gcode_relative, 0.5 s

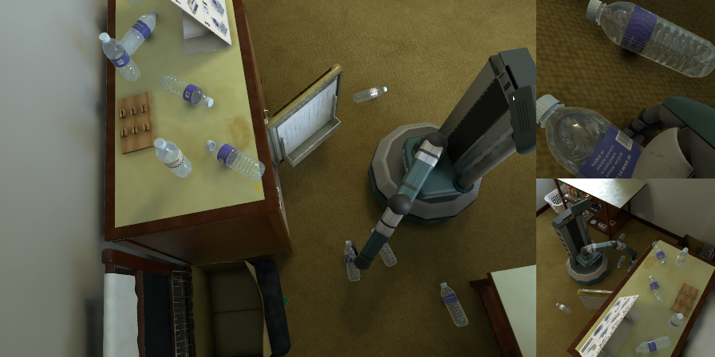R 460 415 38, 54 -13 -83, -83 3 -55, 75, tips 15 2 124, 21 92 126, 4 92 125. Base. Camera 716 630 2001, 7 -36 -93, -99 11 -12

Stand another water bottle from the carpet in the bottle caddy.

G91 G1 X1.8 Y-0.4 Z-2.4 A-0.3 B0.0 C-0.2 S65.2
M100 (thumb) 0.9 5.4 0.0
M100 (index) 0.0 -4.2 0.0
M100 (middle) 0.0 -5.0 -0.6
